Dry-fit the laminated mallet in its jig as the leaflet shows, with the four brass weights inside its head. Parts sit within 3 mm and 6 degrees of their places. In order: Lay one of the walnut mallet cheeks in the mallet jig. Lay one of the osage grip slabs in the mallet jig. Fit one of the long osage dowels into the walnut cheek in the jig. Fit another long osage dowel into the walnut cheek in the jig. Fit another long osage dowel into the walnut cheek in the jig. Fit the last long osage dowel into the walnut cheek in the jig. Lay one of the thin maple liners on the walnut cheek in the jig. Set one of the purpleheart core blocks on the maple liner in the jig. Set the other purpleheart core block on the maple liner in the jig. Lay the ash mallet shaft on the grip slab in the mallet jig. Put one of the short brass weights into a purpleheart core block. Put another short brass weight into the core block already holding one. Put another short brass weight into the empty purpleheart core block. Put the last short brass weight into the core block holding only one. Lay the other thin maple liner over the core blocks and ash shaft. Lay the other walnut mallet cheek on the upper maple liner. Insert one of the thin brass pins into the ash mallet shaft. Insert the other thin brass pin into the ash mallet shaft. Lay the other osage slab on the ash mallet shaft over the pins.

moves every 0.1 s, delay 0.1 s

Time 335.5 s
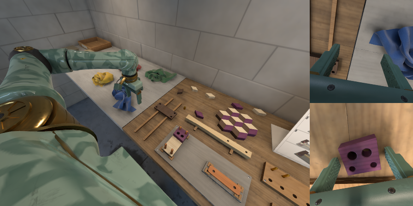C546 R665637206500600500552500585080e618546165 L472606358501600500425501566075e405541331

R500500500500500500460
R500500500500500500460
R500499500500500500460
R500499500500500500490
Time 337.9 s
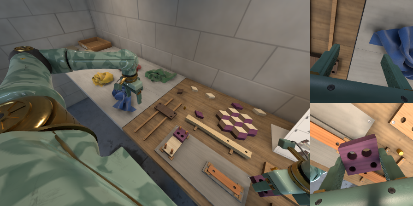C546 R585613267501600500600499496058e621542208 L472606358501600500425501566075e405541331

R447495540501521500500
R447495539501521500500
R447495539500521500500
R448495539501519500500
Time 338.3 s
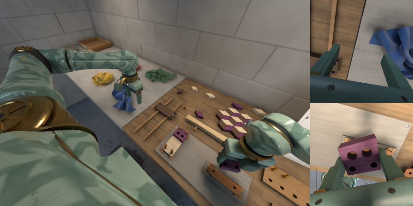C546 R562611285501600499594499465058e609546233 L472606358500600500425501566075e405541331

R448494540501518501500
R448495539501518501500
R449497538501517500500
R451501537501515500500
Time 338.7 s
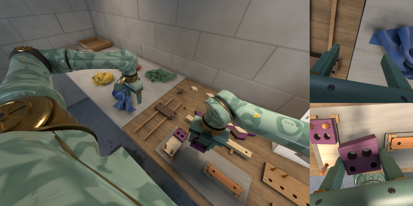C546 R539610302501600500581499442058e590548252 L472606358500600500425501566075e405541331

R462509528501511500500
R480519516501506500500
R494519506501503500500
hold
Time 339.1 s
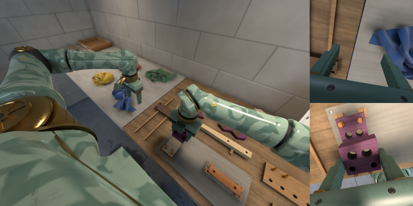C546 R528616310501600500574499433058e578553259 L472606358501600500425501566075e405541331

R501502500
hold
hold
R490500491
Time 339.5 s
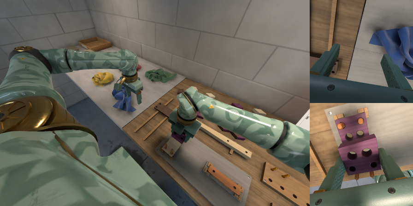C546 R528616310501600500574500433058e578553259 L472606358501600500425501566075e405541331

R480501482500500501500
R476501479
R479501482
R488504490
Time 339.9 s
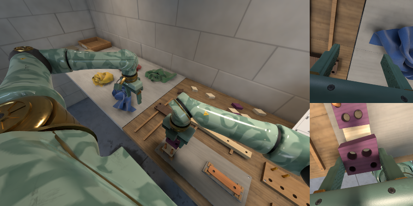C546 R520617303500600501574500433058e577555259 L472606358501600500425501566075e405541331

R496507496
R499508499
R500507500
R500504500
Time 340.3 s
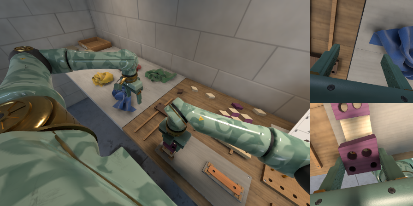C546 R518621302500600500574500433058e576557259 L472606358501600500425501566075e405541331

hold
hold
hold
R500509499
R501519499
